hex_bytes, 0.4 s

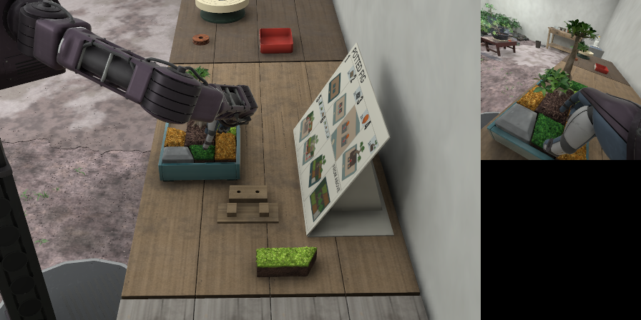R -99 847 1243, -42 91 1, 2 0 100, 35, tips 12 7 105, 13 71 105, 5 37 62, -9 34 55, -18 33 50. Base. Camera 957, -1 59 80, 100 2 0

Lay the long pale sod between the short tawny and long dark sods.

6E26DE7247D76718FF7468017B680080084A800800800800800800800800800800800800800
